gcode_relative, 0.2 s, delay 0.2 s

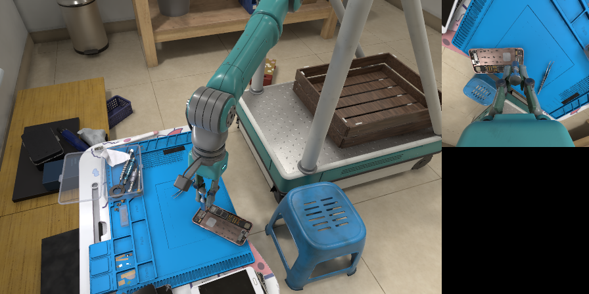R 765 495 77, 11 11 -99, 70 -71 0, 14. Camera 859 895 673, -21 -66 -72, -95 30 1

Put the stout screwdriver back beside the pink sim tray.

G91 G1 X-0.9 Y-0.8 Z-0.3 A0.0 B0.0 C0.0 S5.1
